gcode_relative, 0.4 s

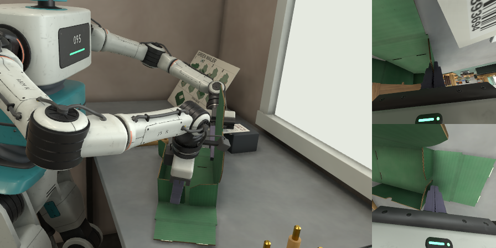R 451 -128 36, -10 28 -96, 2 -96 -28, 0. L 544 126 48, 5 -78 -62, 100 5 3, 2. Base. Camera 515 -913 536, -6 93 -35, 99 10 8

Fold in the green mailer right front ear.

T1 G91 G1 X2.6 Y9.3 Z-2.0 A-1.4 B-0.1 C0.1 S5.0
T2 G91 G1 X0.0 Y0.0 Z0.0 A0.0 B0.0 C0.0 S0.4
